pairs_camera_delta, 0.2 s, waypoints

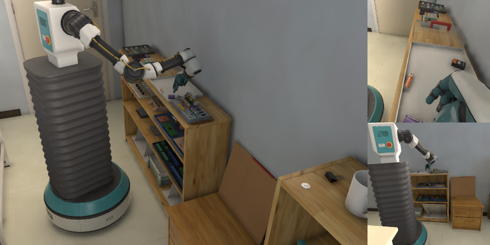R -52 -191 1901, -44 80 41, -9 -50 86, 20, tips 15 22 125, 15 71 125, 6 43 74, -10 40 66, -21 39 60. Base. Camera 1723, 3 -86 -50

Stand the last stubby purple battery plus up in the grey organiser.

position x=+5 y=+4 z=+0 rotation rx=+0.1 ry=-0.1 rz=+0.3 grip=+1 thumb thumb_x=+0 thumb_y=+0 thumb_z=+0 index index_x=+1 index_y=+0 index_z=+0 middle middle_x=+0 middle_y=+0 middle_z=+0 ring ring_x=+0 ring_y=+0 ring_z=+0 little little_x=+0 little_y=+0 little_z=+0 | base forward=+0 left=+0 turn_left=+0.0
